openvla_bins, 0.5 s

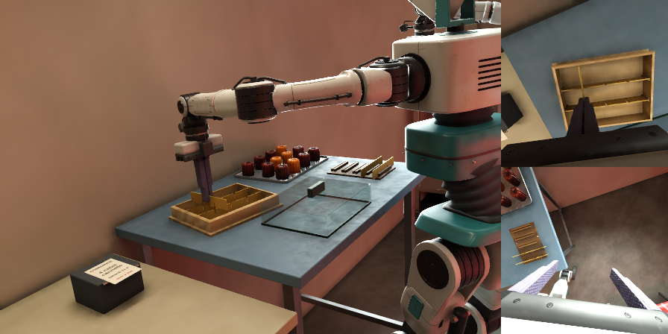R 611 -292 1693, 10 96 28, 89 -21 41, 128. L -120 83 1343, 14 96 23, 75 -25 61, 1. Base. Camera 508, -10 -96 -28

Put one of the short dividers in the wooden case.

128 128 128 128 128 128 255 129 135 131 135 126 133 0 128 128 128
